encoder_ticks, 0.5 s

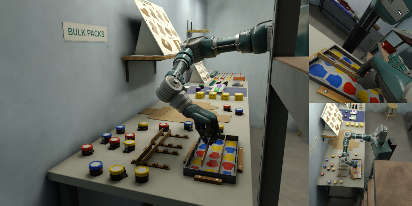R joints 84 27 -111 100 -51 75 75, 331 -3 55, -16 4 -99, -95 27 16, 0, tips 15 40 124, 23 53 126, 6 54 125, -10 43 56, -22 42 51. Torso joints 693. Base. Camera 427 739 367, 11 -97 -23, -99 -11 -3
3005,2356,787,3181,1466,2896,2899,0,15,40,124,23,53,126,6,54,125,-10,43,56,-22,42,51,693,0,0,2048

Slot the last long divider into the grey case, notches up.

2999,2354,786,3175,1463,2893,2895,0,17,56,118,21,44,122,6,47,122,-10,43,56,-22,42,51,693,0,0,2048
